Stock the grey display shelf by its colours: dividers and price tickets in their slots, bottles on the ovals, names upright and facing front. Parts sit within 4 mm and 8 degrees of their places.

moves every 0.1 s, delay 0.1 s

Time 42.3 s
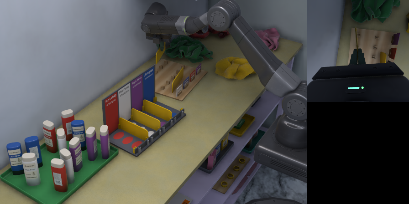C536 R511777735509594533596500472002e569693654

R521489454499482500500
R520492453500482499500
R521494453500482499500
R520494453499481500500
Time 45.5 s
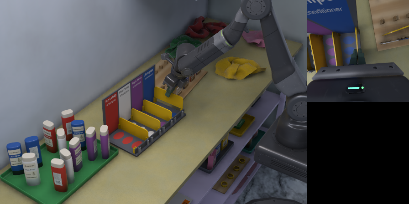C536 R516791660472594520561501579002e585667619

R501512500
R501508500
R501504500
R501501500
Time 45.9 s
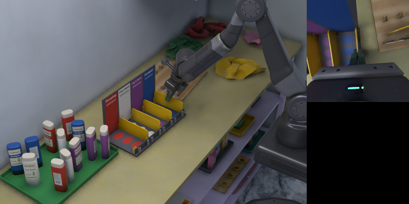C536 R516796660472594520561501579002e582669620

hold
hold
R501500500500500500512
hold
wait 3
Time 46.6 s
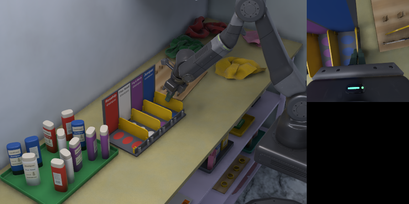C536 R516796660472594520561501579012e582669620

hold
R501494499
R501484499
R501476501500504501500
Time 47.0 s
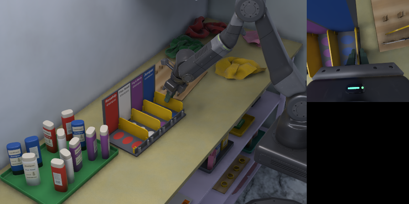C536 R516795660472594520561501579014e583668620

R501471503500510501500
R502471507500515500503
R504473512500517499500
R505477519500518499500
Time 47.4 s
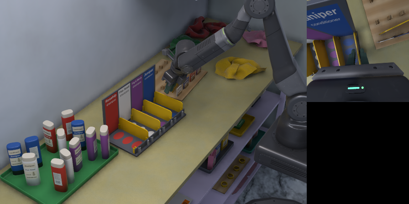C536 R516782662476594525573501568014e591664618

R505480523500518500500
R506483525500518500500
R508486527501518500500
R509490528501518500500
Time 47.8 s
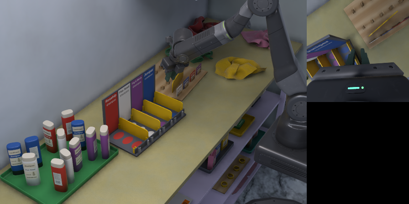C536 R518774672484594530589501545017e592663621

R509494529500518500500
R509497529500518500500
R510499529500518500500
R511502528500518500500
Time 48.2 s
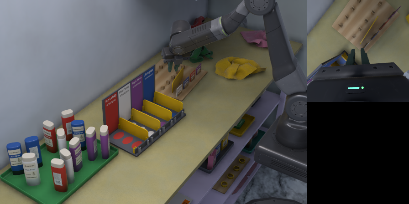C536 R522772685493594533598501519017e590665626

R511505528501517500500
R510508527501517499500
R510511526500518499500
R509515523500518500500
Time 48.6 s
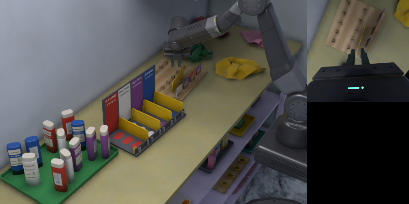C536 R526775697503594534600500492017e585670633

R508519519500518500500
R506520513500516500500
R504519507501513500500
R503513502501508500500
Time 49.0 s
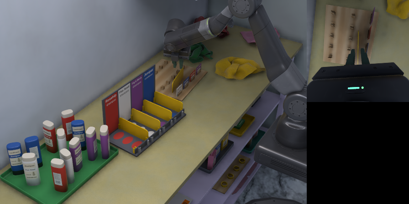C536 R529784705511594532594500467017e579675639

R501505500500504500500
hold
hold
hold
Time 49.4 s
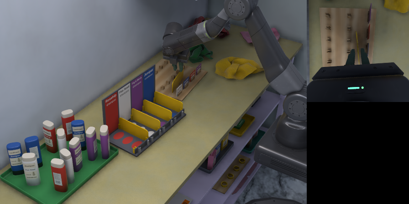C536 R529786705514594531592500461017e578676639

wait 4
R500509499
R500518499
R500522500
R501521500
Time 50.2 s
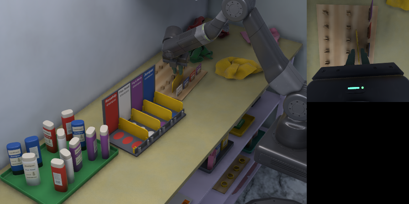C536 R529793705514594531592499461017e575679641

R501514500
R501506499
hold
hold
